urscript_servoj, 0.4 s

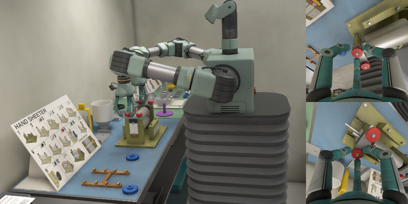R joints 101 46 -98 101 -117 107 105, 505 -255 167, 0 0 -100, -8 100 0, 33, tips 0 -25 146, 22 11 146, -20 13 146. L joints 105 2 -106 80 -100 93 -40, 504 -55 166, 0 0 -100, 6 -100 0, 39, tips 0 28 146, 24 -14 146, -24 -14 146. Torso joints 388. Base. Camera -51 1418 669, 27 -92 -28, -96 -26 -7
servoj([1.7577, 0.8076, -1.7061, 1.7563, -2.0452, 1.8726, 1.8374]) # right
rq_move(195) # right
set_thumb([0.000, -0.025, 0.146]) # right
set_index([0.022, 0.011, 0.146]) # right
set_middle([-0.020, 0.013, 0.146]) # right
servoj([1.8409, 0.0431, -1.8433, 1.4037, -1.7436, 1.6295, -0.7029]) # left
rq_move(185) # left
set_thumb([0.000, 0.028, 0.146]) # left
set_index([0.024, -0.014, 0.146]) # left
set_middle([-0.024, -0.014, 0.146]) # left
set_torso([0.388])
set_base([0.000, 0.000, 0.0000])

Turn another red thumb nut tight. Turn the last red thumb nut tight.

rq_move(184) # right
set_thumb([0.000, -0.028, 0.147]) # right
set_index([0.024, 0.014, 0.146]) # right
set_middle([-0.024, 0.014, 0.147]) # right
servoj([1.8418, 0.0430, -1.8428, 1.4048, -1.7434, 1.6300, -0.7019]) # left
rq_move(190) # left
set_thumb([0.000, 0.024, 0.146]) # left
set_index([0.021, -0.012, 0.146]) # left
set_middle([-0.021, -0.012, 0.146]) # left
set_base([0.000, 0.000, 0.0003])
